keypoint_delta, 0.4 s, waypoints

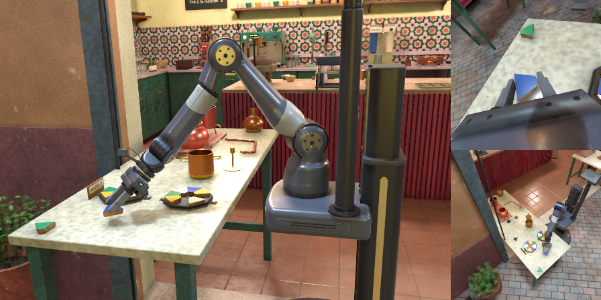R -355 481 1179, -70 65 -30, -40 0 92, 47. Base. Camera 1337, -1 26 96, 100 3 0

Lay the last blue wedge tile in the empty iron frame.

R604459512480527583535520585 B500500500
